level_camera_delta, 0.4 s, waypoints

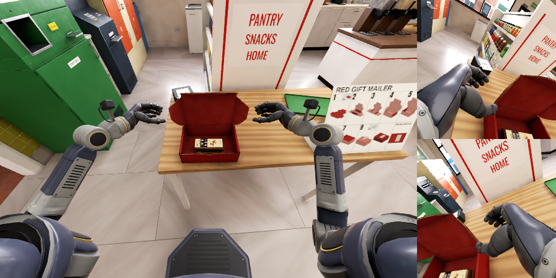R 200 371 445, -85 42 32, 32 -7 94, 52, tips 15 14 124, 21 81 125, 4 82 125, -12 82 122, -28 84 109. L -195 370 440, 84 42 34, 35 7 -94, 55, tips 15 -12 124, 21 -82 125, 4 -82 125, -13 -83 122, -28 -85 109. Base. Head 0 50. Camera 1347, 0 77 64, 100 0 0

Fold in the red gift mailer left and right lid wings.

R498498514501453479506t500495500i500503500m500503500r500503500l500502500 L502497514500547521503t500503500i500498500m500498500r500498500l500498500 B500500500 E499500
